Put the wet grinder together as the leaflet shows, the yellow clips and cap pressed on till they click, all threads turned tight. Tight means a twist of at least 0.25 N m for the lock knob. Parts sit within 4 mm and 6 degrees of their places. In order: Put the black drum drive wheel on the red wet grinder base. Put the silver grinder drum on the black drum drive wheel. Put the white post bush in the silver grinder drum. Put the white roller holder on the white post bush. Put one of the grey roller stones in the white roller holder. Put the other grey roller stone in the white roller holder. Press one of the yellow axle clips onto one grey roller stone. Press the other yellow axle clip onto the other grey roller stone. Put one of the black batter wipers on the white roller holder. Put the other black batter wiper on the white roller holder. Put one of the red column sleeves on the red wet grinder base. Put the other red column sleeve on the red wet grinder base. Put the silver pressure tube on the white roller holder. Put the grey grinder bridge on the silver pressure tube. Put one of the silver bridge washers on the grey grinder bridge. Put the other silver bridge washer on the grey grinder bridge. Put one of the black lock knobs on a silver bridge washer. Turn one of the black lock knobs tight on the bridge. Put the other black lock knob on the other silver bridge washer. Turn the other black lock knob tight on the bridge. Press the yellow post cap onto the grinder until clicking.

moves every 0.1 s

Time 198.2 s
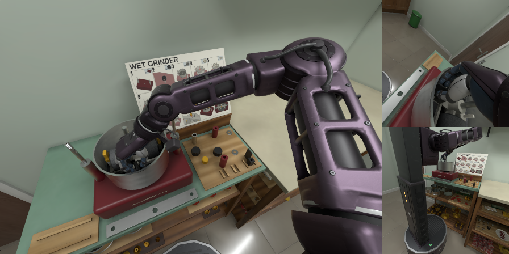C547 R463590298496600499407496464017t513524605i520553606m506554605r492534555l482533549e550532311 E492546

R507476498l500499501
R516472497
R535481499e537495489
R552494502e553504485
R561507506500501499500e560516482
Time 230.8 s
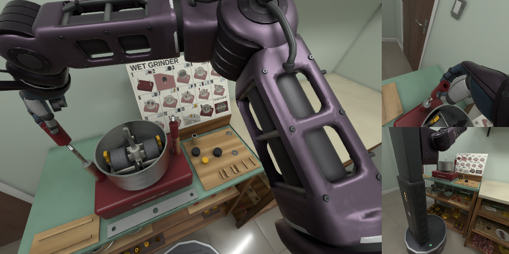C547 R425558303485597481420500560020t513523604i520555605m505556605r491536547l481535543e518516301 E492546

R499502498502500500500
R499505497504500499500
R499506497e497503501
R499506498e498507504
R500507499e499507504
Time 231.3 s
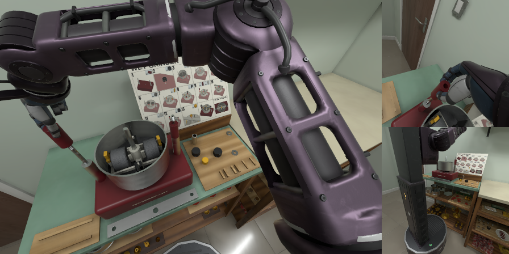C547 R424561303486598484420499560020t513523604i520555605m505556605r491536547l481535543e517517302 E492546

R500509500e500506503
R500513499e499511506
R500517499e499516509
R500522499e499518509
R500526500e498521509
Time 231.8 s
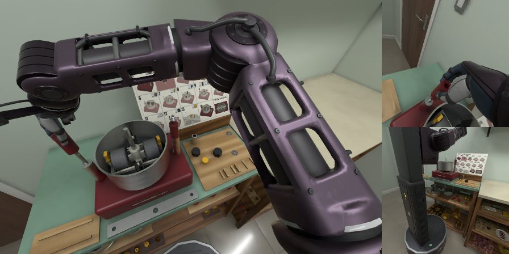C547 R424568303486598484420499560020t513523604i520554605m505556605r491536547l481535543e517523305 E492546

R499530499e498526510
R499529499e498528510
R500525499e498527509
R500520499501500500500e499520506
R500514499
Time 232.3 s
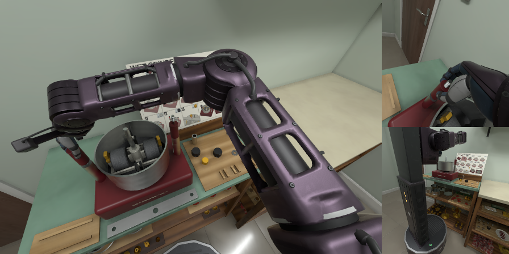C547 R424582303486598485420498560020t513523604i520554605m505556605r491536547l481535543e516536309 E492546

R500509499
R500504499
hold
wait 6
Rt500506499i500498500m500496499
R500499500t500501500i500499500m500499500
